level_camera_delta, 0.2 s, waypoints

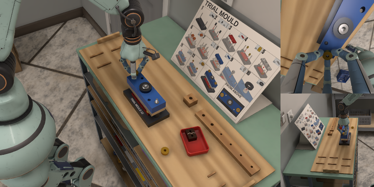R -36 722 738, 0 100 0, -88 0 -48, 22, tips 0 -19 146, 18 10 146, -15 9 147. Base. Camera 848, -1 75 66, 100 2 0

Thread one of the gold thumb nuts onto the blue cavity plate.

R500500500500508500499t500499500i501501500m499501500 B500500500
